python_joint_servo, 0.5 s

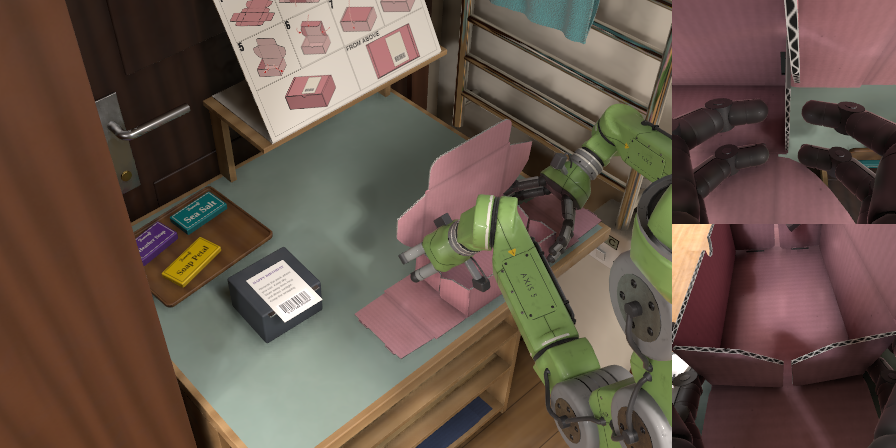R joints 19 0 53 24 98 -120 23, 521 -124 35, 5 87 -50, 100 -6 0, 126, tips 18 -80 139, 18 74 143, -18 75 143, -18 -71 146. L joints -19 -16 42 82 15 -87 -48, 571 72 55, 59 -3 -81, 5 100 0, 22, tips 18 19 131, 18 -19 130, -18 -19 130, -18 19 130. Torso joints 711. Base. Camera -138 783 1140, 57 -42 -71, -62 -78 -4
right.servo_j([0.326, 0.008, 0.932, 0.426, 1.716, -2.090, 0.400])
right.gripper.move(0.126)
right.move_thumb(0.018, -0.080, 0.139)
right.move_index(0.018, 0.074, 0.143)
right.move_middle(-0.018, 0.075, 0.143)
right.move_ring(-0.018, -0.071, 0.146)
left.servo_j([-0.333, -0.281, 0.737, 1.425, 0.268, -1.514, -0.845])
left.gripper.move(0.022)
left.move_thumb(0.018, 0.019, 0.131)
left.move_index(0.018, -0.019, 0.130)
left.move_middle(-0.018, -0.019, 0.130)
left.move_ring(-0.018, 0.019, 0.130)
torso.move(0.711)
base.move(0.000, 0.000, 0.000)

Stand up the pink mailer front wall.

right.servo_j([0.324, 0.011, 0.924, 0.424, 1.710, -2.096, 0.387])
right.gripper.move(0.123)
right.move_thumb(0.018, -0.081, 0.139)
right.move_index(0.018, 0.062, 0.148)
right.move_middle(-0.018, 0.056, 0.148)
right.move_ring(-0.018, -0.044, 0.151)
left.servo_j([-0.345, -0.338, 0.790, 1.486, 0.293, -1.589, -0.814])
left.gripper.move(0.033)
left.move_thumb(0.018, 0.025, 0.130)
left.move_index(0.018, -0.024, 0.130)
left.move_middle(-0.018, -0.027, 0.130)
left.move_ring(-0.018, 0.024, 0.130)
